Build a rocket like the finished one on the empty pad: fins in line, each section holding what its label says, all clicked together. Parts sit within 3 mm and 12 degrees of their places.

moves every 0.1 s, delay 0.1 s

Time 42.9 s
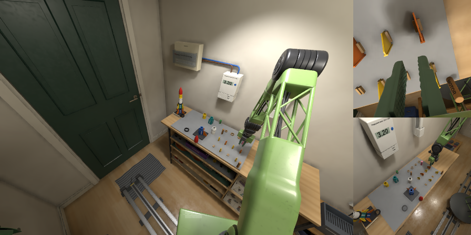C539 R634709403500600500568500426018e614537369

R508500494500495499500
hold
hold
hold
R502507503
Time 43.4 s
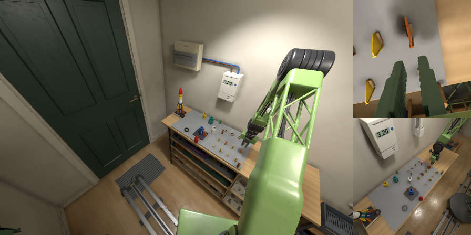C539 R637709401500600500572500431018e617537367

R505515505
R508526508
R509533509
R506534507500499500500
R504530504
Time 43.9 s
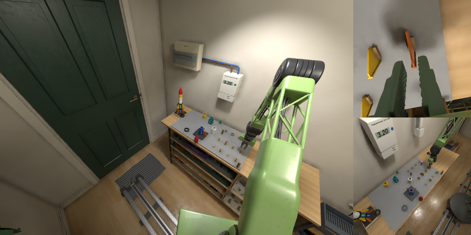C539 R641721405500600500573500431018e621546372

R501522501500500500500
R500516500
R500508500
R500502500
hold
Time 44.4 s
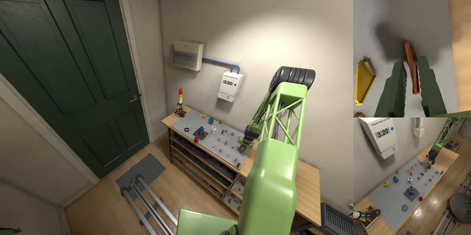C539 R641730405500600500573500431018e624556377

hold
R500500500500500500482
hold
hold
hold
hold
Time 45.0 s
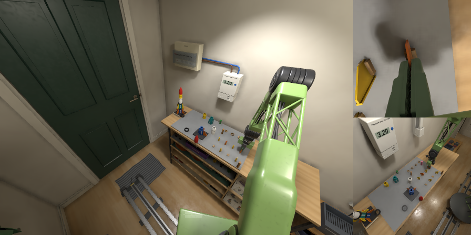C539 R641730405500600500573500431002e624556377

hold
R500492500
R500482500
R500470500
R500461500
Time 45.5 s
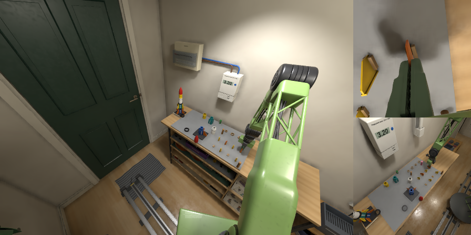C539 R641725405500600500573500431001e623553375

R497458502500498500500
R491460506500496500500
R479468515500490500500
R466476523500483500500
R458486529499479500500
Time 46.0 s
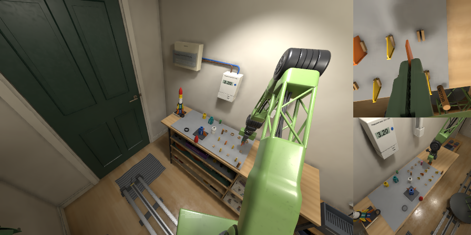C539 R635705410500600500580500440001e614537368

R455492532500477501500
R454495532500477501500
R454495531500477500500
R454496532500477500500
R454497532500477500500
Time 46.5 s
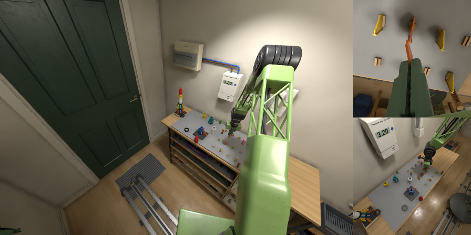C539 R611701427500600499598500479001e595535375

R454496532501477501500
R454496531501477501500
R454496531500477500500
R454497531500477500500
R454497532500477500500
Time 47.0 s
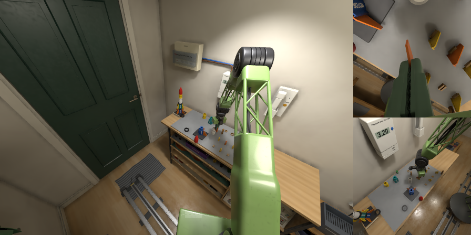C539 R586699444500600500598500522001e576537383

R455497532500477500500
R454497532500477501500
R454498531501477501500
R457503529501478500500
R463509526500481500500
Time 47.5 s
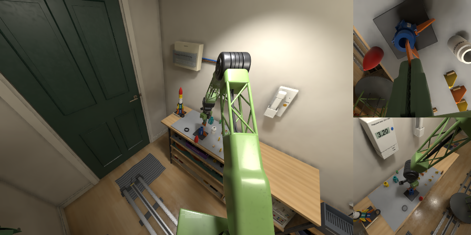C539 R562697461500600500579500561001e559543389

R475517518500488500500
R487524509501494501500
R496524503
R500519500
R500511500500500500500
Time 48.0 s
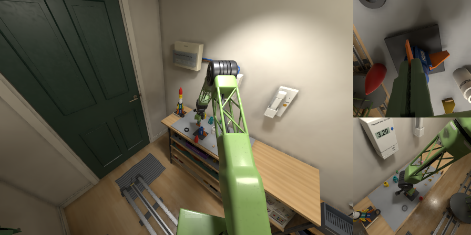C539 R552708468500600500568500573001e551553396

hold
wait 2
R500501500
R500504500
R500506500
R500506500
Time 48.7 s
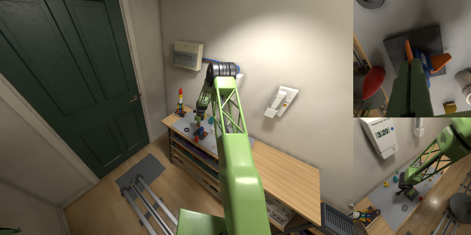C539 R552710468500600500568500573001e551555397

R500505500
R500505500
R500506500
R500506500
R500506500
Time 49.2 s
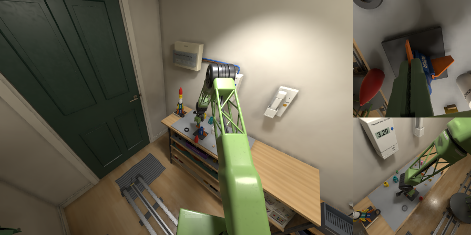C539 R552713468500600500568500573001e551557399

R500505500
R500505500
R500506500
R500506500
R500506500
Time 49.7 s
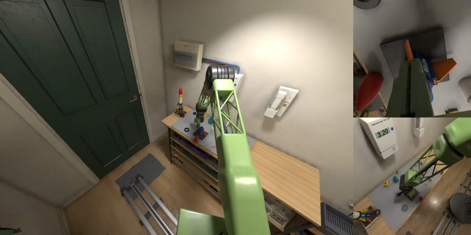C539 R552716468500600500568500573001e551560400

R500506500
R500506500
R500506500
R500505500
R500505500
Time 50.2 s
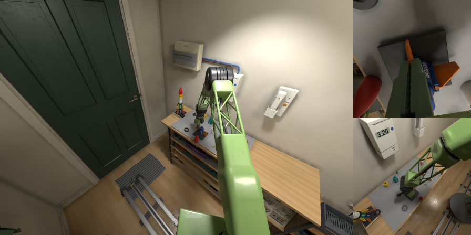C539 R552719468500600500568500573001e551562401

R500505500
R500506500
R500506501
R500506501
R500506500
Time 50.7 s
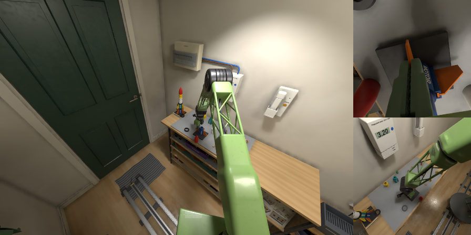C539 R552722468500600500568500573001e551564402

R500506499
R500506499
R500504500
hold
R500500500
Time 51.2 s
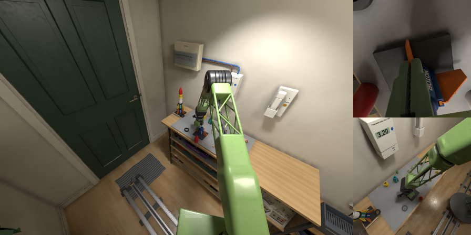C539 R552725468500600500568500573001e551566403

hold
hold
R500500500500500500510
R500500500500500500508
hold
hold
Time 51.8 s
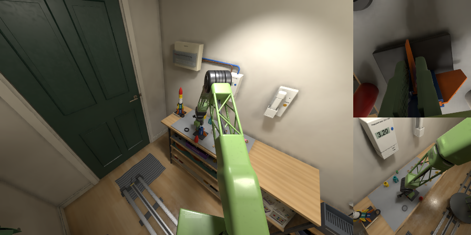C539 R552725468500600500568500573014e551566403

hold
hold
R500492500
R500481500
R500468500
R501462500
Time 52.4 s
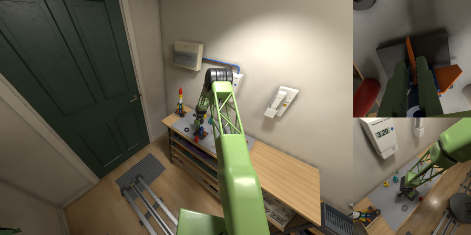C539 R552720468500600500568500573014e551564402

R507464496500504500500
R514471490500510500504
R524482483500518500500
R532490478500524500500
R536497475499527500500
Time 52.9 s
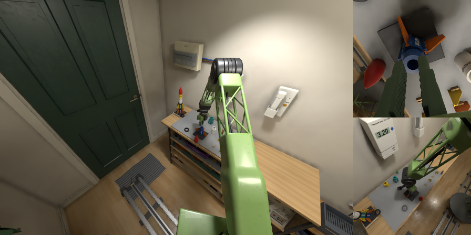C539 R558705464500600500578500562018e555550394

R537500474499528500500
R536502474500528500500
R537504474500528500500
R537504474499527500500
R537504474499527500500
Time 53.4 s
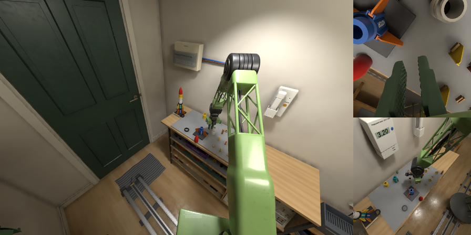C539 R580706448500600500600500510018e569544389

R537503474500528499500
R537504474500528499500
R536504474500527500500
R536504475500527500500
R534503476499525500500
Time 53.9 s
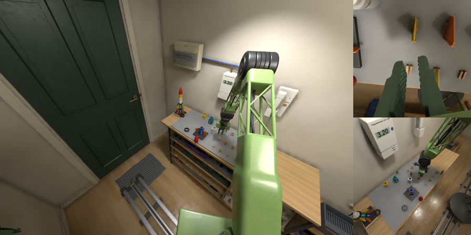C539 R599708434500600500591500459018e584541384

R530503479499522500500
R522503484500517500500
R515502489500512500500
R507501495
R503500499
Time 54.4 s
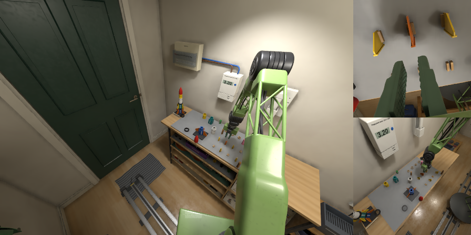C539 R612709425500600500573500432018e595541380

hold
hold
R502507502
R504515505
R507526508500501500500
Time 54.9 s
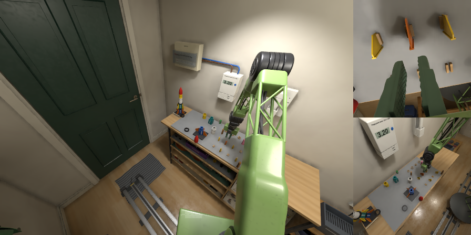C539 R613711426500600500573500432018e596542380

R509533509
R507534507
R504530504
R501522502
R500516501
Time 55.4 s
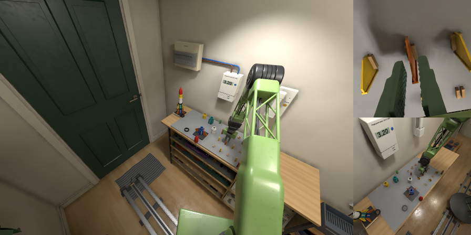C539 R616727429500600500573500431018e601555388

R500508500
R500502499
hold
hold
R500500500500500500482
hold
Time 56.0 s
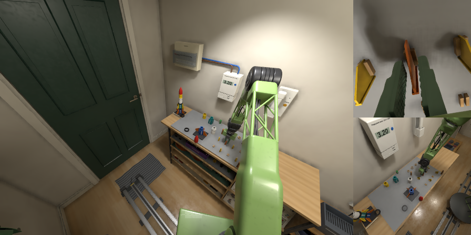C539 R616730429500600500573500431018e601559390

hold
hold
R500500500
hold
hold
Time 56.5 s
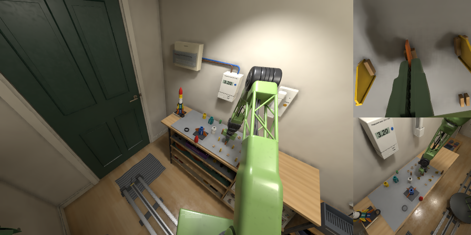C539 R616730429500600500573500431001e601559390

hold
R500492500
R500483500
R500472500
R500465500500499500500
R498460501500497500500
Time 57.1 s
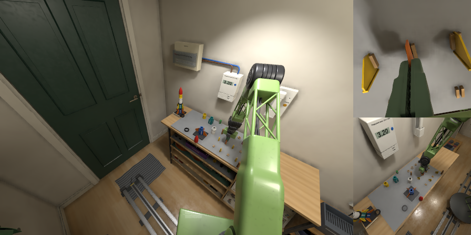C539 R616723429500600500573500431001e600553387

R495461502500493500500
R488469505500483500500
R481478507499473500500
R476485509499466500500
R474489510500463500500
